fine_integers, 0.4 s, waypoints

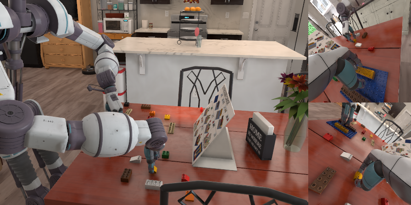R 655 -72 802, 0 0 -100, -12 99 0, 13, tips 21 35 153, 23 81 154, 9 55 79. L 378 171 844, 0 -1 -100, -79 62 -1, 48, tips 21 -25 153, 34 -93 155, 10 -93 155. Base. Camera 906 -961 1452, -25 90 -36, 96 27 1
65462,-7176,80186,1954,-31345,-21,1274,2145,3488,15274,2308,8054,15432,878,5550,7867,37815,17140,84355,13734,-28244,114,4812,2115,-2468,15309,3446,-9293,15519,958,-9346,15544,0,0,0

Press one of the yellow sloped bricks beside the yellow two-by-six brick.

65422,-7191,80153,1956,-31339,-21,0,2345,5691,14561,2621,5876,14727,878,5553,7857,38708,16978,84765,13716,-28220,52,4633,2149,-2509,15305,3354,-9091,15443,959,-9159,15470,-1,10,1
